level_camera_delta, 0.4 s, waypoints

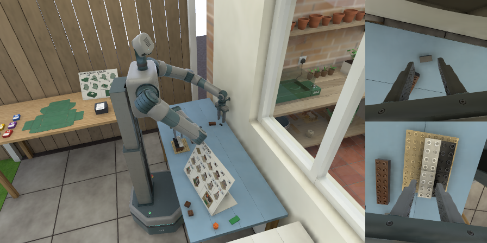R -118 1279 1480, 0 100 0, -97 0 -24, 42. L 265 1300 1708, 0 100 0, 57 0 -82, 50. Base. Camera 1358, -4 60 80, 100 7 0

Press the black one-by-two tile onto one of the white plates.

R500499500500500500460 L500500500 B500500500
